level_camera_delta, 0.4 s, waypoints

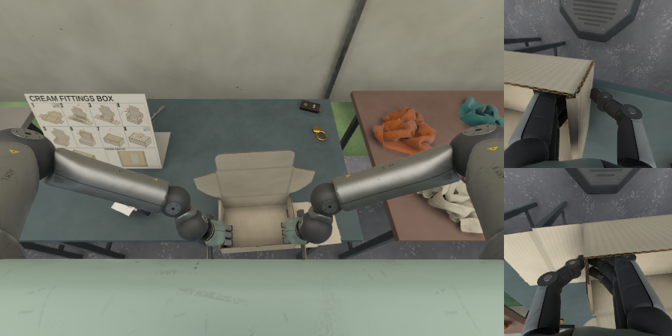R 141 762 186, -5 98 18, -100 -4 -6, 0, tips 0 -9 144, 23 5 146, 0 5 146, -23 6 145. L -105 785 171, 19 98 7, -98 19 -5, 4, tips 0 11 142, 23 -11 145, 0 -11 145, -23 -11 145. Base. Head 0 60. Camera 1612, 0 87 50, 100 0 0

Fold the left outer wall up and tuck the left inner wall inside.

R496501489499508500501t500510495i500494497m500492497r500496499 L497502508500509495496t500488495i500509496m500509496r500510496 B500500500
